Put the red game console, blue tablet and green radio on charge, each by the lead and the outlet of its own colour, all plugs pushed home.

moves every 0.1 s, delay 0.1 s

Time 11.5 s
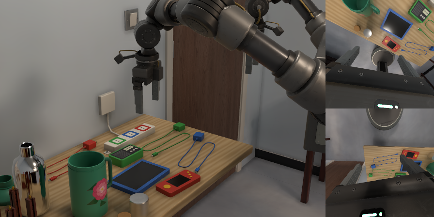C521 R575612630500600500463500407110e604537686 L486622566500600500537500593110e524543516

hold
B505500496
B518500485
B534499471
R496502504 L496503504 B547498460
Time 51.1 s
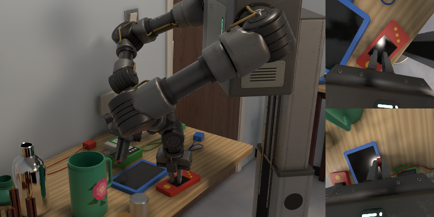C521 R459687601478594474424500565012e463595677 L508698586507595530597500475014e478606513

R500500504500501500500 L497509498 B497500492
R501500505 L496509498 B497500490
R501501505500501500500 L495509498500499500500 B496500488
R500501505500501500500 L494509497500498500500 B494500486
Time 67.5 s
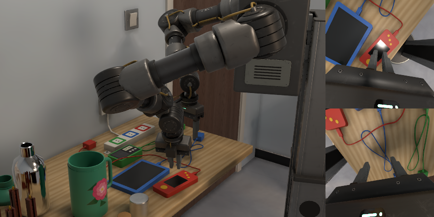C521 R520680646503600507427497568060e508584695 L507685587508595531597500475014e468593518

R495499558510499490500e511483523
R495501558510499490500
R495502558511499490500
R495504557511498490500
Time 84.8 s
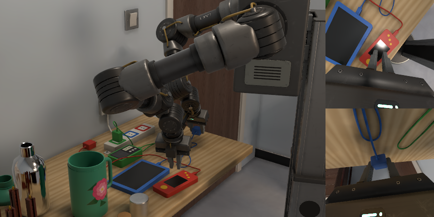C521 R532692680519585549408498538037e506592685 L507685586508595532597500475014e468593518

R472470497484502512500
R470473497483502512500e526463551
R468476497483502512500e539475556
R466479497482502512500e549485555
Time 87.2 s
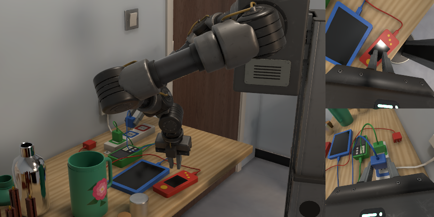C521 R462684676451558435420500560037e544596721 L507685587508595531597500475014e468593518

R501505500500500500500
R501502499
hold
hold
hold
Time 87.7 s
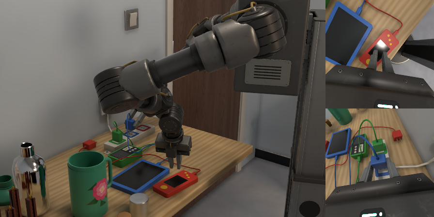C521 R462686675451558435420500560037e543598719 L507685587508595531597500475014e468593518

R500500500
hold
R500502501
R500503501
R500504500
R500504500
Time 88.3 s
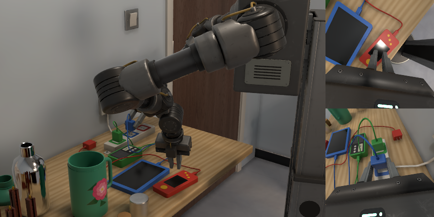C521 R462687676451558435420500560037e542599719 L507685587508595531597500475014e468593518

R500504500
R500503500
R500503500
R500504500
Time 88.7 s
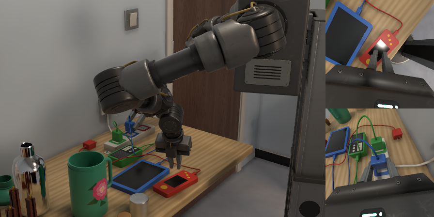C521 R462688676451558435420500560037e542600718 L507685587508595531597500475014e468593518

R500505500
R501506500
R501507499500500500500
R500509499
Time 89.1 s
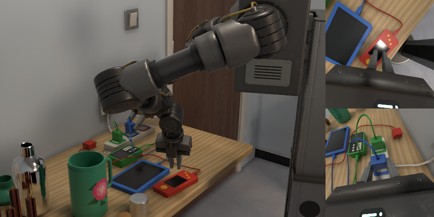C521 R462690676451557434420500560037e542601717 L508685586507595532597501475014e468593518

R500510499
R500510499
R500512499
R500513499
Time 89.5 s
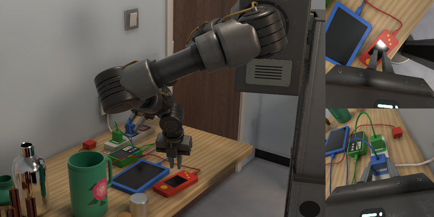C521 R462691676450556434420500560037e541603716 L508685586507595532597501475014e468593518

R500515499
R500515499
hold
hold
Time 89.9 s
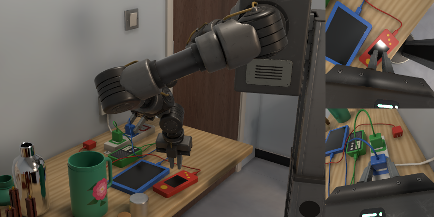C521 R462692676451556434420500560037e541604715 L508685586507595532597501475014e468593518

hold
R501508499
R501505499501500499519
hold
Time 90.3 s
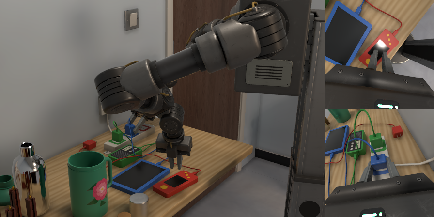C521 R462692676451557434420500560037e541604715 L508685586507595532597501476014e468593518

R500504499
R500504499
hold
hold
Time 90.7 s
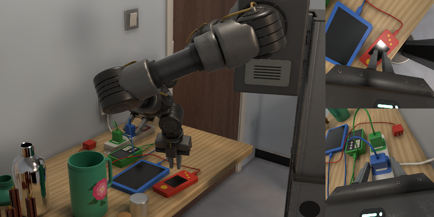C521 R462693676451557434420500560056e541604715 L507685587508595531597500476014e468593518

R501499500
R502496502
R503492505
R506486509
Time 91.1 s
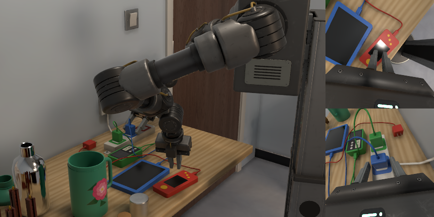C521 R462692676451557434420500560056e541603715 L507685587508595531597500475014e468593518

R509481511
R510477513
R510477513
R508483510
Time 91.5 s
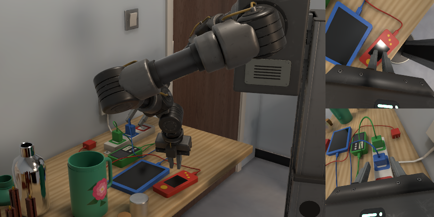C521 R466683681451558435420500560056e547596723 L507685587508595531597500475014e468593518

R505488507
R502494503
hold
hold
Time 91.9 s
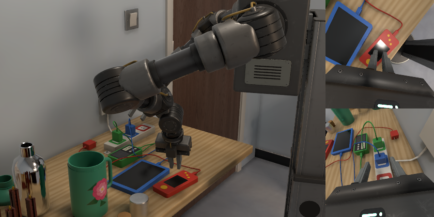C521 R468680683451558434420500560056e549593725 L507685587508595531597500475014e468593518

hold
B500500498
B501500492
B501500484
B502500475
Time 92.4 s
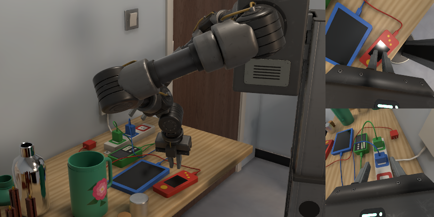C521 R469680685450557435421500561056e550593725 L507685587508595531597500474014e467593519

R501500501 B503500467
R502500501 B504500458
L500500501 B504500451
R501500501 B505500443
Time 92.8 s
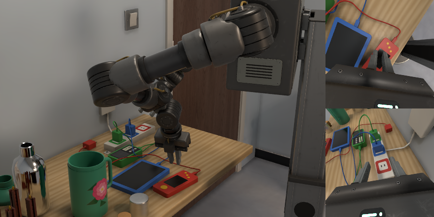C521 R479680697444557440427500569056e562593728 L508685596511595530593500464014e462593530

R501500501 B506500438
B506500431
B506500428
B507499423
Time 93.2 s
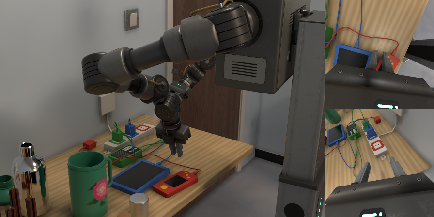C521 R505680718433557454443500582056e595593731 L511685613517595527584500445014e451593561

L501500500 B507499419
R501500500 B507499416
B507499416
B508499414
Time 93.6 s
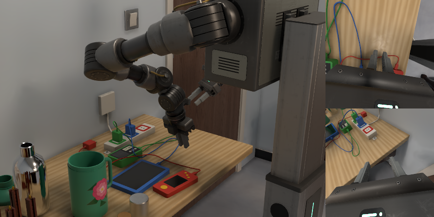C521 R534680733424557469462500592056e620593727 L518685630523595523571500429014e449593587

B508499414
B507499415
B507499416
B507499418
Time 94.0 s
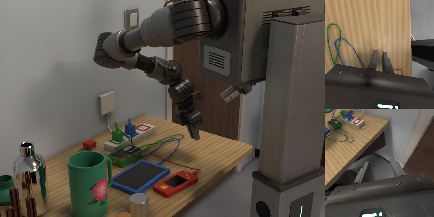C521 R571680742419557488486500599056e653593716 L530685646528595517551500414014e452593621

B507499423
B506499428
B506499434
B505499438
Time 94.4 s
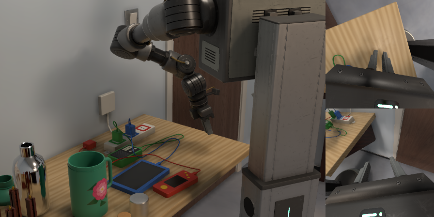C521 R605680743418557506508500600056e680593698 L544685658531595510531500405014e463593652

R499499500 B505499445
B504500452
B503500459
B502500467
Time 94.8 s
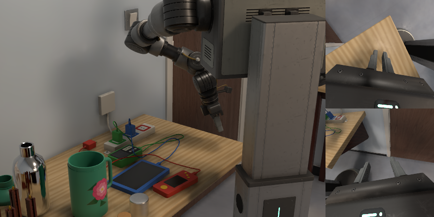C521 R630680738421557520525500597056e699593679 L556685665532595505514500401014e477593675

B502500476
R498500500 B502500484
L498500500
R498500501
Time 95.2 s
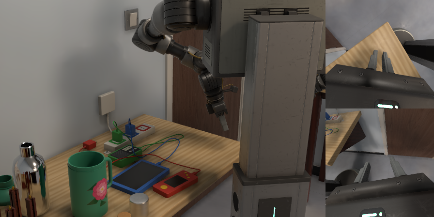C521 R637680736422557524529500596056e703593674 L560685666532595503509500400014e482593680

hold
hold
hold
hold
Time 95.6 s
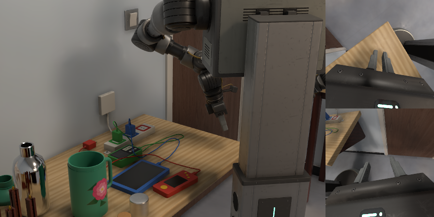C521 R637680736422557524529500596056e703593673 L559685666532595503509500400014e481593680

hold
L493495498503503500540
L485489496506508500540
L472480493511514501540
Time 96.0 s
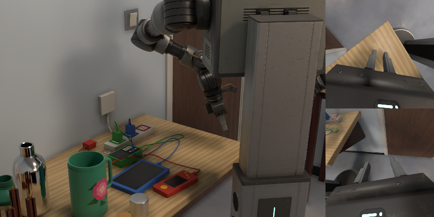C521 R637680736422557524529500596056e703593673 L557683665532594505505504400034e479592680

L462473491516520501538
L454469488519523502500
L451469488520525503500
L448473487520525505500
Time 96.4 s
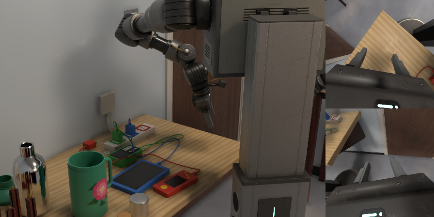C521 R637680736422557524529500596056e703593673 L543673662533593516480524405072e466587676

L448478487520524506500
L449484486519523506500e425509409
L449487486519522507500e430513387
L448488486519521508500e443506377
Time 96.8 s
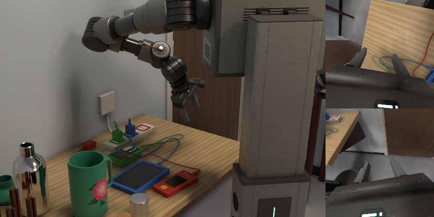C521 R637680736422557524529500596056e703593673 L523665657534589529449544426072e438586651

L447488487520521508500
L446488487520522509500
L445487488521522509500
L444489489521522510500
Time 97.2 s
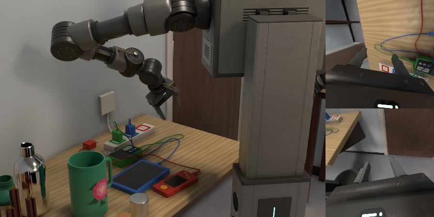C521 R637680736422557524529500596056e703593673 L502660651535584542426552457072e419582608

L441492488522521511500
L439495486521520513500
L438497485521519515500
L440499485520518515500
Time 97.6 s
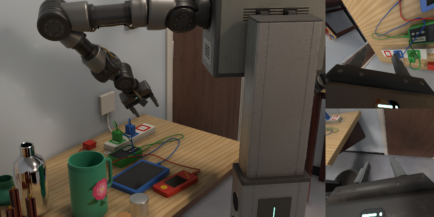C521 R637680736422557524529500596056e703593673 L479657646536576554411545495072e416561587

L440501485520517515500
L441502487519517515500
L443504490519516514500
L446510497516513512500
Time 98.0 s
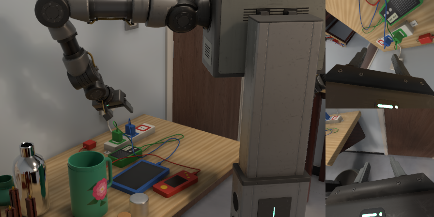C521 R637680736422557524529500596056e703593673 L455657641535567565406523527072e417551582

L450518506513510510500
L454525516509507508500
L458531523507505506500
L466534526505503505500
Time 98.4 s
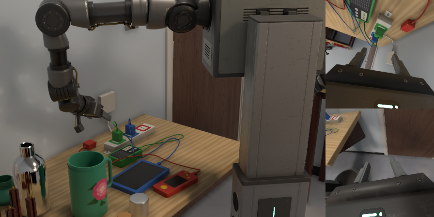C521 R637680736422557524529500596056e703593673 L434666645537560571410504543072e416562586

L475534524503502503500
L484533521501500502500
L492532519
L498532517500499501500e507534517
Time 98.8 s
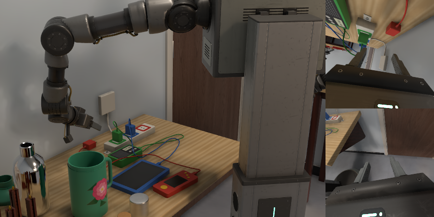C521 R637680736422558524529500596056e703593673 L426678653537559572411501545072e417574591

L500530515
L499525513
L499518509
L500511505
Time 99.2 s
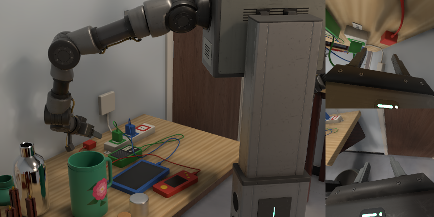C521 R637680736422557524529500596056e703593673 L426689659536559572411500545072e420587597

hold
hold
hold
L499503501
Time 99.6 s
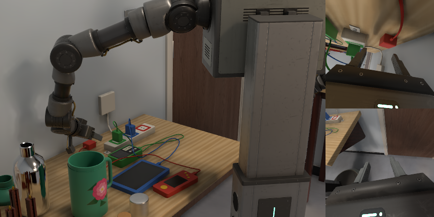C521 R637680736422557524529500596056e703593673 L426691659536559572410500545072e421590598

L497507502500501500500
L497513503500502500500
L497517502500502500500
L499518502
